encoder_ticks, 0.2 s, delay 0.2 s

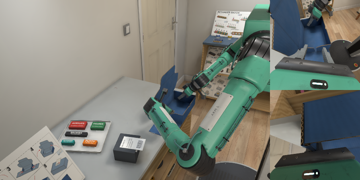R joints 32 37 -82 114 -3 -76 84, 484 -122 852, 65 0 -76, 0 100 0, 9. L joints 20 49 -45 107 96 -57 95, 456 139 932, -4 -81 -59, -94 22 -25, 53. Torso joints 788. Base. Camera 63 1026 1649, 49 -71 -52, -85 -53 -7
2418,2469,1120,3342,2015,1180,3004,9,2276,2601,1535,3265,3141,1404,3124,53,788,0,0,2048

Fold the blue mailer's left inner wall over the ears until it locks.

2415,2469,1116,3335,2011,1188,3003,0,2293,2704,1459,3440,2822,1359,3065,34,787,0,0,2048
